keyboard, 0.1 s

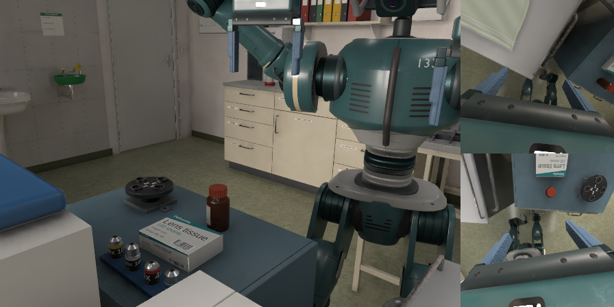R 63 55 721, 0 100 0, -90 0 44, 110. L 319 97 458, 0 100 0, -90 0 43, 110. Base. Camera 381, 0 30 96, 100 0 0

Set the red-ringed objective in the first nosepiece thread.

B 3 -1 1.1
